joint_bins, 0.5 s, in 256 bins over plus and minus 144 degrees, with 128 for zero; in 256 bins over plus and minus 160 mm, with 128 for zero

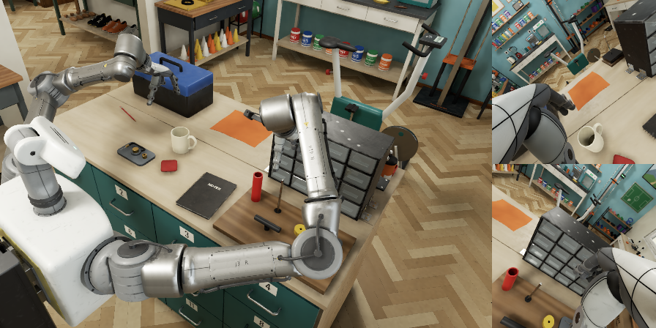R joints 79 72 -35 97 -103 98 -141, 608 -279 362, 0 0 -100, 100 0 0, 104, tips 9 -10 133, 25 112 135, 7 113 135, -11 113 131. L joints 76 69 -39 119 75 -98 62, 624 257 343, 0 0 -100, -100 0 0, 104, tips 9 10 133, 26 -112 135, 6 -113 135, -11 -44 72. Torso joints 708. Base. Camera -152 -675 1026, 63 44 -64, 61 -79 6

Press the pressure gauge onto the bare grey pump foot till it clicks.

128 128 128 128 128 128 128 255 128 128 128 128 128 128 128 128 128 128 128 128 128 128 128 128 128 128 128 255 128 128 128 128 128 128 128 128 128 128 128 128 128 131 20 131
